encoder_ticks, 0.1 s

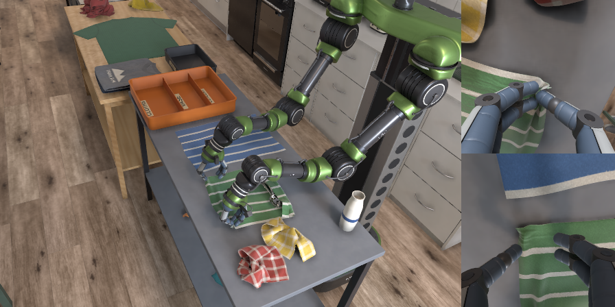R joints -17 35 73 -12 -70 -162, 711 -53 33, 0 0 -100, -100 2 0, 41, tips 0 -30 146, 12 28 147, -12 28 146. L joints -4 35 74 -7 -69 -169, 734 188 34, 0 0 -100, 99 11 0, 0, tips 0 6 143, 12 -8 145, -12 -7 145. Torso joints 571. Base. Camera 1150 924 1083, -35 -67 -65, -90 42 5
1856,2446,2882,1908,1249,210,41,0,-30,146,12,28,147,-12,28,146,2002,2444,2887,1967,1264,120,0,0,6,143,12,-8,145,-12,-7,145,571,0,0,2048

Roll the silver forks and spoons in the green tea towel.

1855,2442,2878,1904,1256,215,41,0,-30,145,12,28,146,-12,28,146,2002,2444,2886,1967,1265,120,0,0,2,141,12,-4,144,-12,-2,143,571,0,0,2048
